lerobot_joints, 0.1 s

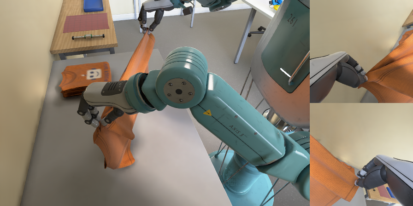R joints 43 38 -44 121 9 -92 60, 520 -220 327, 30 -7 -95, 93 -20 31, 0, tips 15 38 125, 22 50 126, 4 51 126. L joints 40 18 -15 95 23 -71 6, 615 208 328, 30 -7 -95, -93 21 -31, 0, tips 16 -41 123, 18 -56 125, 4 -55 125. Torso joints 450. Base. Camera 509 475 652, -2 -70 -72, -100 3 0
{"right_j1.pos": 43.0, "right_j2.pos": 38.4, "right_j3.pos": -44.5, "right_j4.pos": 121.1, "right_j5.pos": 9.1, "right_j6.pos": -91.7, "right_j7.pos": 60.0, "right_grip.pos": 0, "right_thumb_x.pos": 14.7, "right_thumb_y.pos": 38.3, "right_thumb_z.pos": 125.2, "right_index_x.pos": 22.0, "right_index_y.pos": 50.5, "right_index_z.pos": 125.7, "right_middle_x.pos": 4.1, "right_middle_y.pos": 51.2, "right_middle_z.pos": 125.6, "left_j1.pos": 39.7, "left_j2.pos": 17.8, "left_j3.pos": -14.9, "left_j4.pos": 95.1, "left_j5.pos": 23.2, "left_j6.pos": -71.4, "left_j7.pos": 5.7, "left_grip.pos": 0, "left_thumb_x.pos": 15.9, "left_thumb_y.pos": -41.0, "left_thumb_z.pos": 123.2, "left_index_x.pos": 18.2, "left_index_y.pos": -56.1, "left_index_z.pos": 124.9, "left_middle_x.pos": 4.4, "left_middle_y.pos": -55.2, "left_middle_z.pos": 124.9, "t1.pos": 450.3, "forward.pos": 0.0, "left.pos": 0.0, "turn_left.pos": 0.0}

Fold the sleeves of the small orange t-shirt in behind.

{"right_j1.pos": 43.0, "right_j2.pos": 38.4, "right_j3.pos": -44.4, "right_j4.pos": 121.1, "right_j5.pos": 9.1, "right_j6.pos": -91.8, "right_j7.pos": 60.0, "right_grip.pos": 0, "right_thumb_x.pos": 18.0, "right_thumb_y.pos": 68.6, "right_thumb_z.pos": 111.7, "right_index_x.pos": 18.5, "right_index_y.pos": 31.7, "right_index_z.pos": 116.8, "right_middle_x.pos": 4.8, "right_middle_y.pos": 41.4, "right_middle_z.pos": 120.3, "left_j1.pos": 39.7, "left_j2.pos": 17.8, "left_j3.pos": -14.9, "left_j4.pos": 95.2, "left_j5.pos": 23.2, "left_j6.pos": -71.4, "left_j7.pos": 5.7, "left_grip.pos": 0, "left_thumb_x.pos": 17.9, "left_thumb_y.pos": -62.4, "left_thumb_z.pos": 113.8, "left_index_x.pos": 19.4, "left_index_y.pos": -39.5, "left_index_z.pos": 117.9, "left_middle_x.pos": 4.3, "left_middle_y.pos": -48.1, "left_middle_z.pos": 121.7, "t1.pos": 450.4, "forward.pos": 0.0, "left.pos": 0.0, "turn_left.pos": 0.0}
